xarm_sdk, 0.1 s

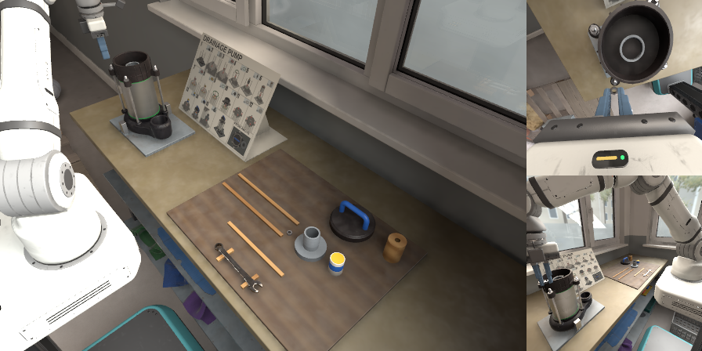R 431 549 278, 0 0 -100, -27 -96 0, 12. Base. Camera 45 -650 809, 49 55 -68, 74 -67 -1
arm.set_servo_cartesian([431.0, 548.6, 277.5, -179.8, -0.1, -15.6])
arm.set_gripper_position(96)
base.move(0.0, 0.0, 0.0)

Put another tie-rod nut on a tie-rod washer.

arm.set_servo_cartesian([431.2, 547.8, 275.1, -179.8, -0.1, -15.6])
arm.set_gripper_position(68)
base.move(-0.1, 0.0, 0.0)
